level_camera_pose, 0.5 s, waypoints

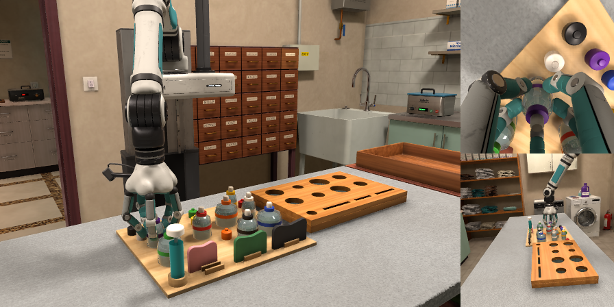R -166 338 743, 0 100 0, 92 0 40, 34, tips 0 -24 146, 23 -7 146, 15 20 146, -15 21 146, -24 -8 146. Base. Camera 382, 0 23 97, 100 1 0
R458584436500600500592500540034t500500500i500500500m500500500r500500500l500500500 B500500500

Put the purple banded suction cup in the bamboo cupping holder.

R463567438500600500592500540019t500514493i480507489m488483489r512482489l520507489
